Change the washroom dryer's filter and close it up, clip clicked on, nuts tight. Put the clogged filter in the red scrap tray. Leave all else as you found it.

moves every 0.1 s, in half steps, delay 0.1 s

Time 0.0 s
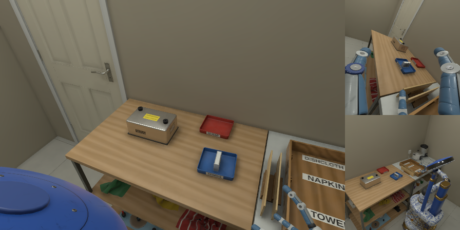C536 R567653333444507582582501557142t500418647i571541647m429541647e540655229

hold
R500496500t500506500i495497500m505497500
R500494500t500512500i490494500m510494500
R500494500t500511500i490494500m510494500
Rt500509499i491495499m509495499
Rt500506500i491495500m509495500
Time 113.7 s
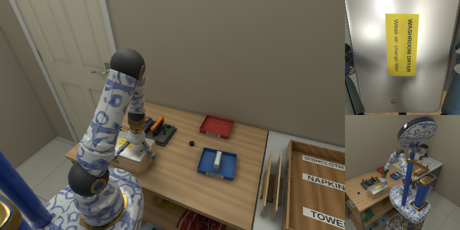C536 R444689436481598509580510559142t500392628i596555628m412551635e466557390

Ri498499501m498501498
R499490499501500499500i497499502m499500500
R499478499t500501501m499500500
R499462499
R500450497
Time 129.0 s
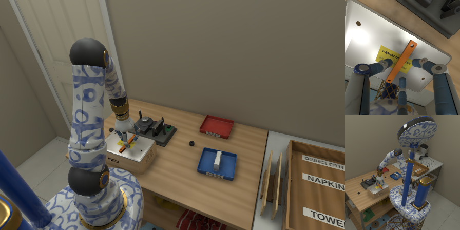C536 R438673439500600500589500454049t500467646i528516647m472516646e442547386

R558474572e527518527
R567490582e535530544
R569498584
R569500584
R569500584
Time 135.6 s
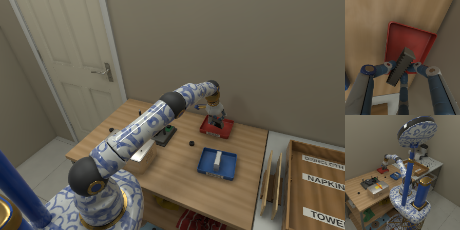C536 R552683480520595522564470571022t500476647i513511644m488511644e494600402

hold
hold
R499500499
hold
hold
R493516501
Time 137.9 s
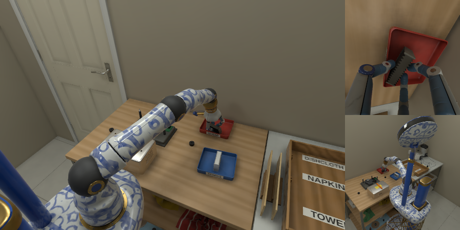C536 R550693480520595522564470571027t500473647i514512644m486513644e494605403

Rt500494500i512504502m487504502
hold
Ri505501501m495501501
hold
hold
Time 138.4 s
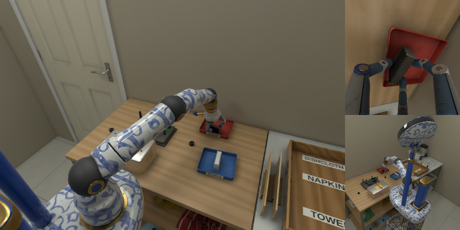C536 R550693480520595522564470571049t500467646i527517646m473517646e494605403

R499498499i501500500m499500500
R499492499
R500468500500502500500
R500442497500504503500
R499432487501514507500
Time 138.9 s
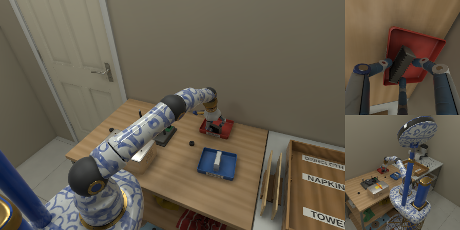C536 R550691480521595522564470570051t500466646i529517646m471517646e494603403

R500436473500526511500
R501458453499534514500
R501480436499536514500
R499494428498536513500
R499496428497534514500
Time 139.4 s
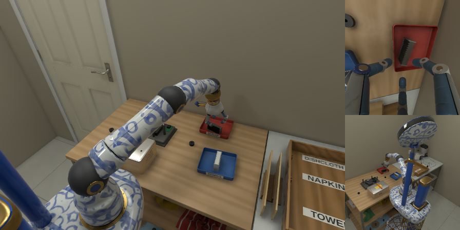C536 R550678471516597518581476553051t500466646i529517646m471517646e494591397

R499498428497534514500
R500500426498536513500
R500500426497536511500
R499500428494534511500e504476466
R500500429494534511500
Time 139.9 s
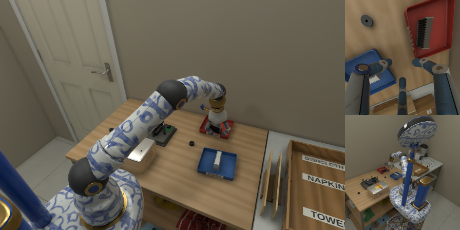C536 R549678452511599512596486525051t500466646i529517646m471517646e495581388

R502500428495534510500
R499500428495536510500
R499500428495536510500
R499500428494536511500
R500500426493536510500
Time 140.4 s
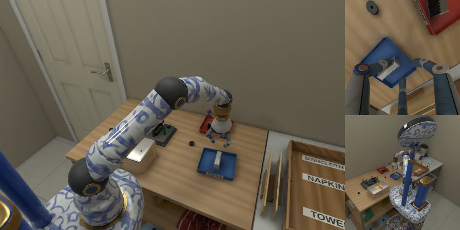C536 R549678433505600506600495493051t500466646i529517646m471517646e495574380

R500506438493532507500
R501512450494528505500
R500512470496518504500
R499508490
hold
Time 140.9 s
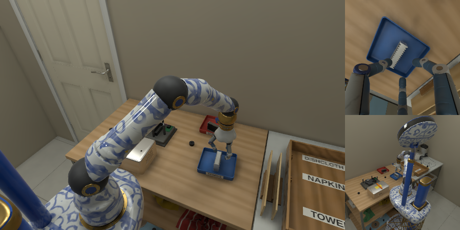C536 R549680418500600500595500467051t500466646i529517646m471517646e494572376

hold
hold
R486520494500502500500t500502500i498499500m502499500
R473540492500504500500i497498499m503498499
R478550493t500506499i492496498m508495498
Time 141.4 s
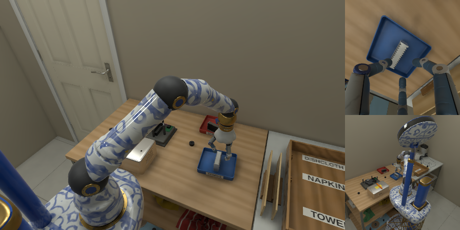C536 R548682418500600500594500467051t500466646i529516646m471517646e494572376

R490550498t500501500i499500500m501499500
R499544499t500505499i495497499m505497499
R500534500t500499500i503502501m497502501
R500518500t500499501
hold
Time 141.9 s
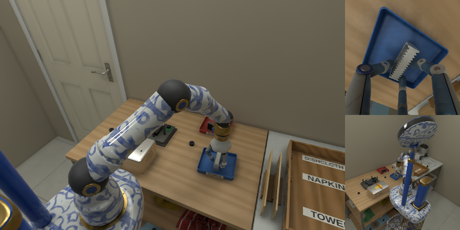C536 R545693417500600500594500465039t500471646i523514645m476514645e497577379

Ri502501501
R500498500t500503500i499499501m502499501
Rt500508500i493496501m507496501
Rt500513500i490494500m510494500
Rt500512500i489493500m511494500
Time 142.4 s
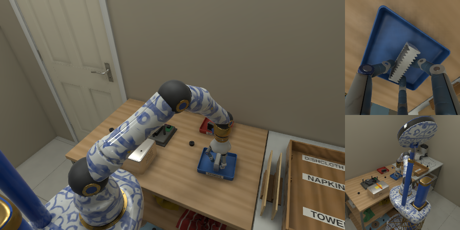C536 R545694417500600500594500466037t500474647i524514647m477514647e497577379

Rt500503498i496497498m504497498
Rt500506496i493494495m507494495
Rt500510494i488492492m511491492
Ri491493494m509493494
Rt500514494i493492496m507493496
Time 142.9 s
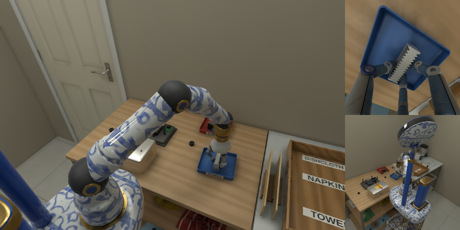C536 R545694417500600500594500466024t500476647i514512644m486511644e497577379

Ri498492499m503493499
Rt500513495i494493497m506492497
hold
hold
R500476500
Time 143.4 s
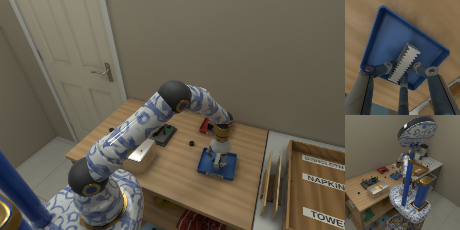C536 R545694417500600500594500466022t500476647i512511644m488511644e497577379

R500448500
R497422500501502501500e480460478
R494408503e474454475
R485400511501502501500e465452483
R471402524500502503500e458454493
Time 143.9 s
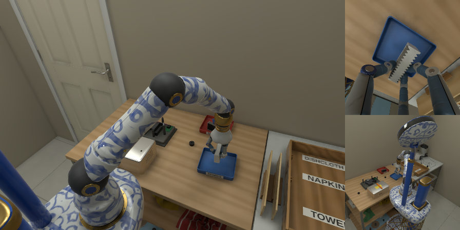C536 R544677417500600501594500465021t500476647i512511644m488511644e492569375

R450416540500504503500e456460502
R434436552
R424458562500502503500
R418476567500502503500
R415490570501504504500
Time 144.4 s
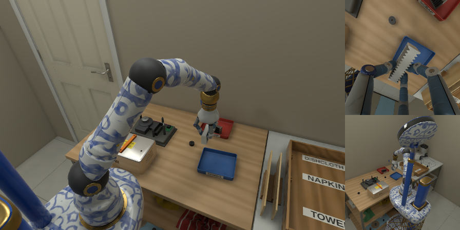C536 R529660430499600501593502462021t500476647i512511644m488511644e481559376

R415498570
R415500570501504501500i496492497
R415500570501504501500
R414498571503502503500
R414498571503502503500i495493496e479506530
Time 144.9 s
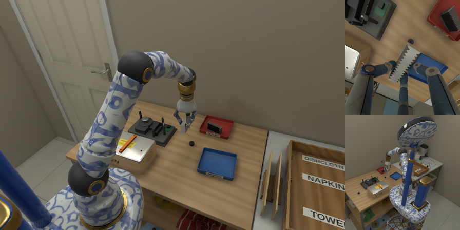C536 R506659448497600502591503459021t500476647i512511644m488511644e472557385

R415500570
R414500569501502501500
R412498570503504503500
R414502569
R421514565503502503500
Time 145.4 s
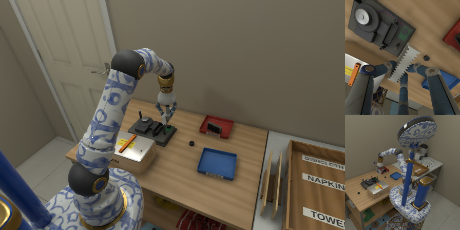C536 R483659467496600503590505457021t500476647i511511643m488511644e465559394

R430532559501502501500
R453556540501502501500
R475572520501502501500
R493570507e515530522
R499558501
